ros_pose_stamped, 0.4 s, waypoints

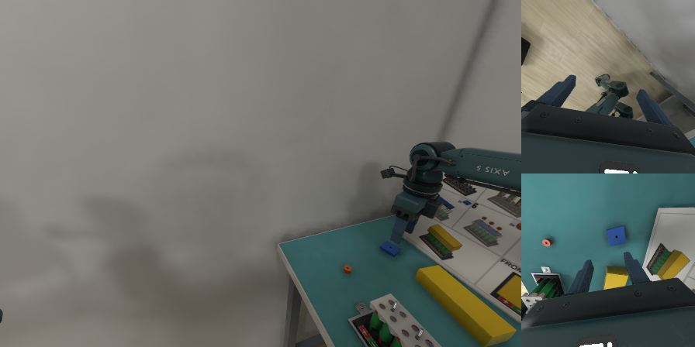R 594 -236 93, 0 0 -100, 73 -68 0, 55. L 141 469 141, 0 0 -100, 87 -50 0, 110. Base. Head 14 25. Camera 119 22 445, 88 22 -42, 24 -97 0
right_pose: {position: {x: 0.5937, y: -0.2362, z: 0.0932}, orientation: {x: -0.917, y: -0.399, z: 0.000, w: 0.001}}
right_gripper: {position: 0.0555}
left_pose: {position: {x: 0.1408, y: 0.4685, z: 0.1406}, orientation: {x: -0.866, y: -0.500, z: 0.001, w: 0.001}}
left_gripper: {position: 0.1100}
base: {forward: 0.0000, left: 0.0000, turn_left: 0.000}
head: {pan: 0.245, tilt: 0.433}

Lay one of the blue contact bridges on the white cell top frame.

right_pose: {position: {x: 0.6231, y: -0.2415, z: 0.0660}, orientation: {x: -0.917, y: -0.399, z: -0.002, w: -0.001}}
left_pose: {position: {x: 0.1408, y: 0.4686, z: 0.1405}, orientation: {x: -0.866, y: -0.500, z: 0.001, w: 0.001}}
base: {forward: -0.0002, left: 0.0000, turn_left: 0.000}
